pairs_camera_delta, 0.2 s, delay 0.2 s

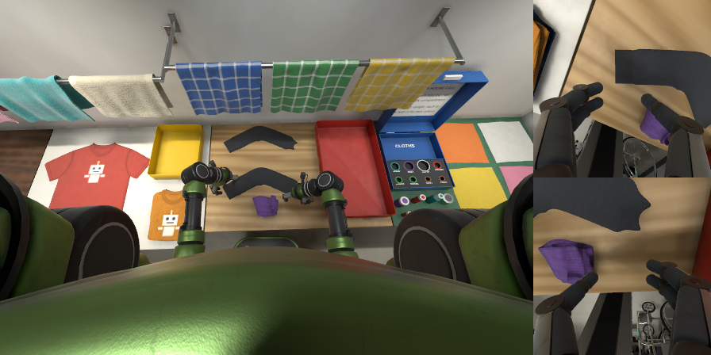R 131 100 941, -9 36 93, 100 4 9, 67, tips 0 -43 146, 12 41 146, -12 41 146. L -180 42 942, 0 37 93, 88 -43 17, 53, tips 0 36 146, 12 -34 147, -12 -34 146. Base. Head 0 69. Camera 1016, 0 -36 -93

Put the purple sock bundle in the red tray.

R: position x=-64 y=+6 z=-1 rotation rx=+0.3 ry=+2.2 rz=-0.9 grip=+18 thumb thumb_x=+0 thumb_y=-11 thumb_z=+0 index index_x=+0 index_y=+12 index_z=+0 middle middle_x=+0 middle_y=+11 middle_z=+0 | L: position x=+0 y=+0 z=+0 grip=+1 thumb thumb_x=+0 thumb_y=+0 thumb_z=+0 index index_x=+0 index_y=+0 index_z=+0 middle middle_x=+0 middle_y=+0 middle_z=+0 | base forward=+0 left=+0 turn_left=+0.0 | head pan=+0.1 tilt=-0.1
